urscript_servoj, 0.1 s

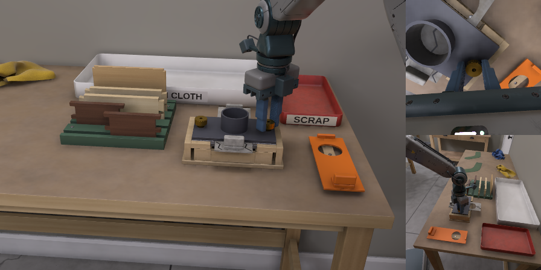R joints -16 31 -15 96 9 54 157, 589 40 75, 1 -1 -100, 36 -93 1, 27. Torso joints 434. Camera -186 422 496, 84 -26 -47, -28 -96 2
servoj([-0.2713, 0.5378, -0.2614, 1.6754, 0.1524, 0.9397, 2.7317])
rq_move(191)
set_torso([0.434])

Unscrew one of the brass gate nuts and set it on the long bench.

servoj([-0.2000, 0.5333, -0.1676, 1.6712, 0.0987, 0.9337, 2.3628])
rq_move(223)
